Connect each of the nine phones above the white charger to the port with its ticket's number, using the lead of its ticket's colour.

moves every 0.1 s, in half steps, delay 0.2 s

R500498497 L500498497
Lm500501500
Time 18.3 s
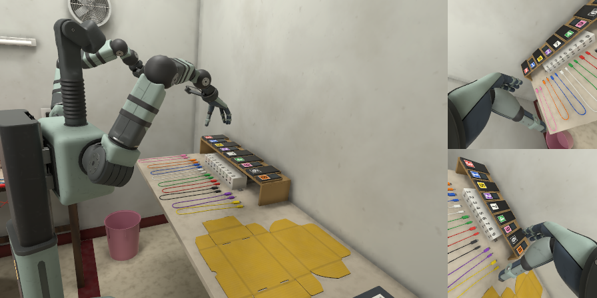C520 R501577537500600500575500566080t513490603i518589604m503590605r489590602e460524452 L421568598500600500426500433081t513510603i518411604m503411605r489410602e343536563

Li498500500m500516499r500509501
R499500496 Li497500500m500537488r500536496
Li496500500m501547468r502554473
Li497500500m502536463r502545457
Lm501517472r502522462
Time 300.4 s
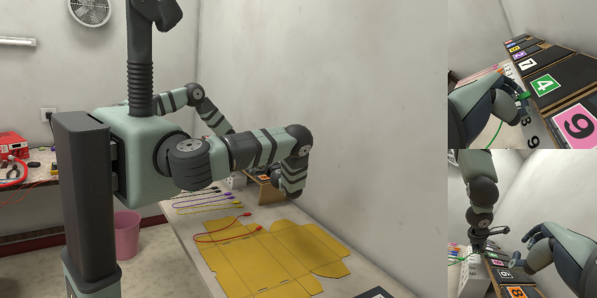C520 R545611526463550578519422559013t514521591i514558591m505536562r492534556e555561435 L523640581543586526550501413004t513472590i515448591m506463558r492465552e476549524

Lt500501500i500499500
Li500501500
L491490496t500499500
L486480493
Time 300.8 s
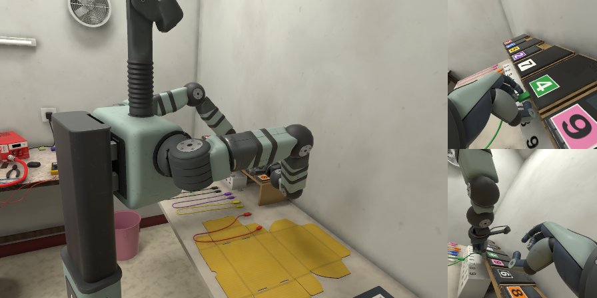C520 R545611526463550578519421559013t514521591i514558591m505536562r492534556e555561435 L523639581543586526550501413010t515477590i514444591m506464562r492466555e476549524

L477470488
L470464485
L465460485
L465464485
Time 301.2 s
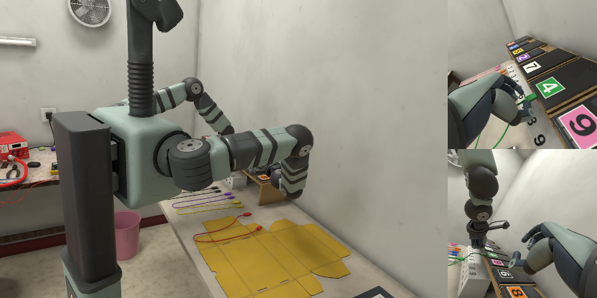C520 R545611526463550578519421559013t514521591i514558591m505536562r492534556e555561435 L520635579543586526550501413009t515476590i515445591m506464562r492466555e474544524

L473472487
L480478490
hold
L495496497
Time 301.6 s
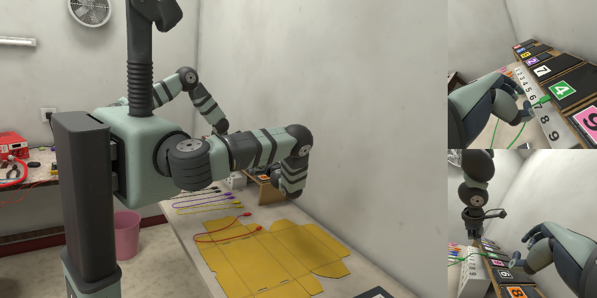C520 R544611526463550578519421559013t514521591i514558591m505536562r492534556e555561435 L514628576543586525550501413009t515476590i515445591m506464562r492466555e469535523

hold
hold
L507490490500508500500t500502500i500499500
L519482476500516500500
L529472461500524500500t500501500
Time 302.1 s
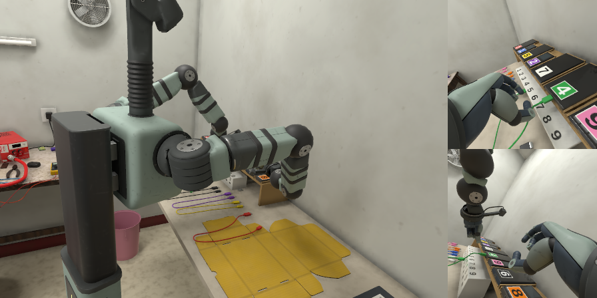C520 R545611526463550578519422559013t514521591i514558591m505536562r492534556e555561435 L513627576543586525550501413009t515476590i515445591m506464562r492466555e468534523

L536466451500532500500i500499500
L539464448500534500500
L539464450498532499500
L532470458498528499500
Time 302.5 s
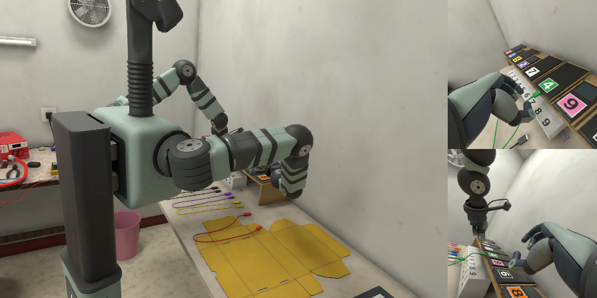C520 R544611526463550578519421559013t514521591i514558591m505536562r492534556e555561435 L520622568547586517534501406011t514477590i515444591m506464562r492466555e467528520

L523476467500522500500
L513486482500512500500
L503494495
hold
